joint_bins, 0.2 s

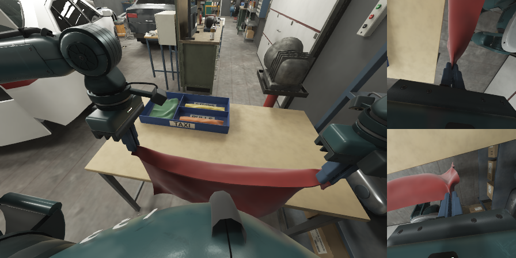R joints 96 67 -77 135 -71 102 71, 291 -238 350, -6 1 -100, -1 -100 0, 4. L joints 109 59 -90 134 112 -96 -14, 298 199 356, -6 0 -100, -100 1 6, 4. Torso joints 498. Base. Head 10 45. Camera 109 14 629, 70 12 -71, 17 -98 0

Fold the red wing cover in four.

128 128 128 128 128 128 128 6 128 128 128 128 128 128 128 5 128 128 128 128 128 128
